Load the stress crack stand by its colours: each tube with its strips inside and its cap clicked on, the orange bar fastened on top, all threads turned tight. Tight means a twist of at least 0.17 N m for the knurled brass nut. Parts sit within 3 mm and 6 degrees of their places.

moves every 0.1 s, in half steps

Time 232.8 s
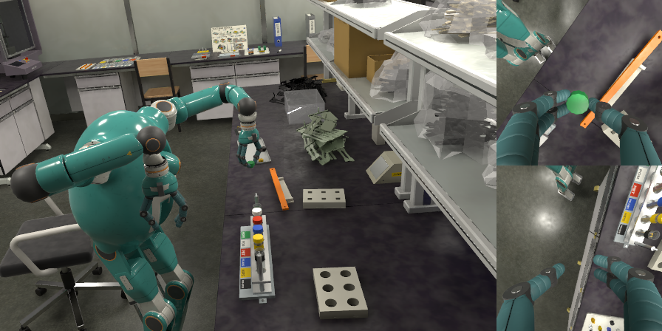C524 R436649504501600500597499525042t500470646i512529646m488529647e364606488 L490680656498600501581501558023t500520645i512479646m488480646e468625729

L506478392500518500500
L508478393498518499500
L508480393498520499500
L506484392500520500500
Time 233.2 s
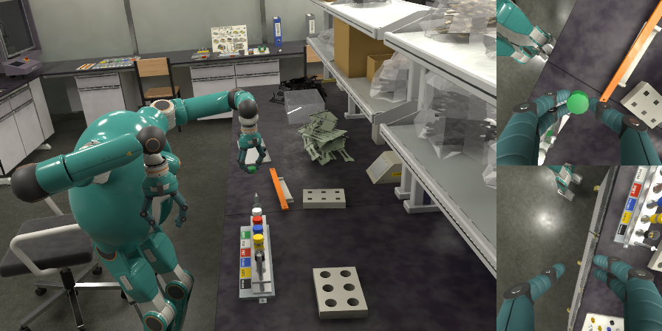C524 R436649504501600500597499525042t500470646i512529646m488529647e364606488 L492675632498600501589501546023t500520645i512479646m488480646e481627707

L506488392500520500500
L508488393498520499500
L508494393498520499500
L506502392500522500500
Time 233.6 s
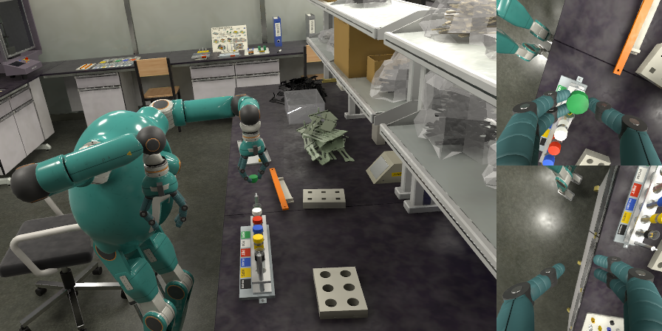C524 R436649504501600500597499525042t500470646i512529646m488529647e364606488 L494674608498600502595501531023t500520645i512479646m488480646e486627683

L506520396500522500500
L507536407498520499500
L504548440498516499500
L502550475498510499500
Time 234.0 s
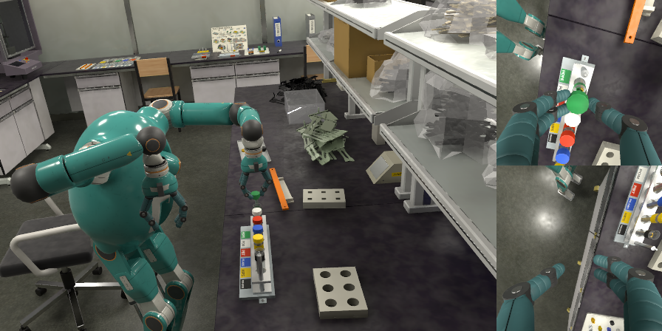C524 R436649504501600500597499525042t500470646i512529646m488529647e364606488 L495682592498600502598502518023t500520645i512479646m488480646e485630664

L501532496498504499500
L500510500
L500500500
hold
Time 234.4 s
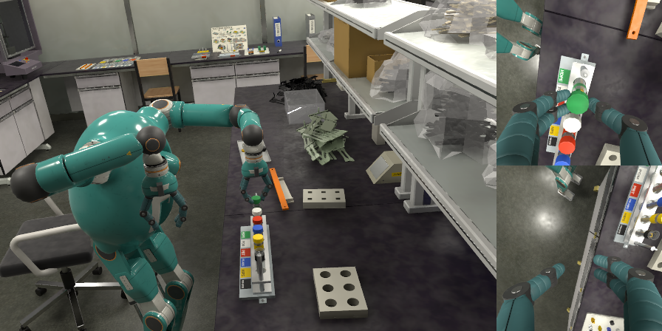C524 R436649504501600500597499525042t500470646i512529646m488529647e364606488 L495685591498600501599502517023t500520645i512479646m488480646e484632664

Lt500485494i500513496m500512496
L502504501499500502500t500475488i500521492m500520492
L504510501499500504500t500469484i500526489m500525490
L504514499499500504500
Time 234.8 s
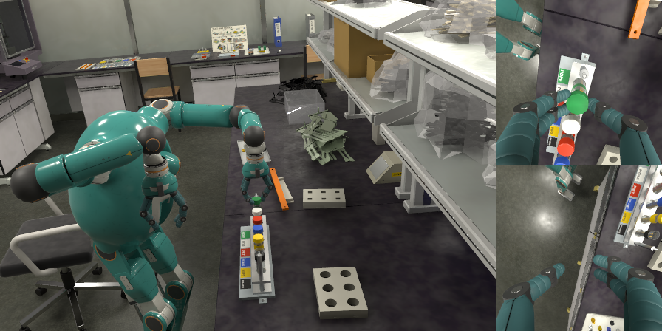C524 R436649504501600500597499525042t500470646i512529646m488529647e364606488 L495686592496600501598504517022t500519645i512480646m488481646e485633664

L502516501
L500520500
L500522500t500471485i500525490m500524490
L500524500
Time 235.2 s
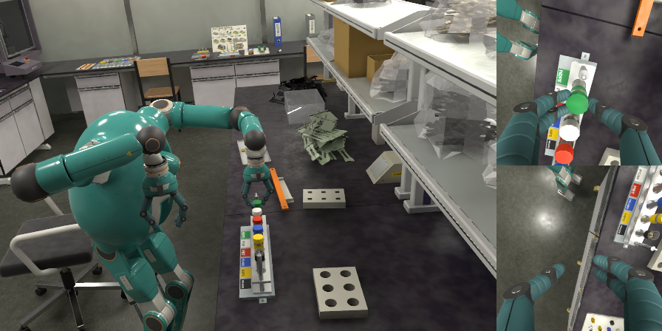C524 R436649504501600500597499525042t500470646i512529646m488529647e364606488 L495689591496600500598504517021t500519644i512480646m488480646e484635664

L499532502
L499532502
L499530502t500470484
L499516502t500469483i500526489m500525489
